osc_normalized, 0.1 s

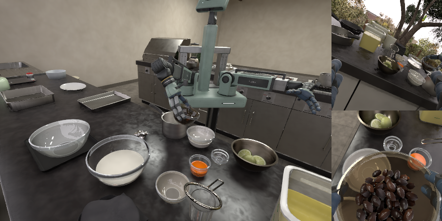R 612 -275 175, 41 49 -77, 86 -49 14, 111, tips 0 -67 147, 12 63 147, -12 60 147. L 546 332 208, 69 -72 -7, -63 -64 43, 126, tips 0 75 145, 12 -74 147, -12 -74 147. Camera 1262 -418 492, -90 7 -42, 6 100 3

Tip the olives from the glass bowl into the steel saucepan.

[-0.101, -0.103, -0.004, -0.090, 0.010, 0.040, -0.53, 0.000, 0.000, 0.000, 0.000, 0.000, 0.000, 0.000, 0.000, 0.000, 0.000, 0.000, 0.000, 0.000, 0.000, 0.000, -1.00, 0.000, 0.000, 0.000, 0.000, 0.000, 0.000, 0.000, 0.000, 0.000]
